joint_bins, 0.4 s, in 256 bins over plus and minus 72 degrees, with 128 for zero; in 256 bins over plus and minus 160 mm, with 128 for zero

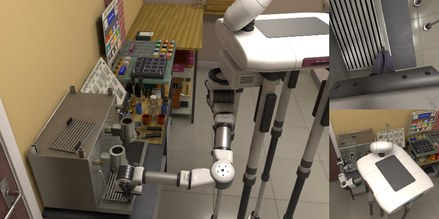R joints -82 68 93 97 92 86 90, 669 180 87, -4 -35 -94, -97 25 -5, 5. Torso joints 687. Base. Camera 651 1141 1211, -11 -81 -57, -99 14 0

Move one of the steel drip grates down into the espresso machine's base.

130 130 130 127 130 129 125 0 128 128 128 128
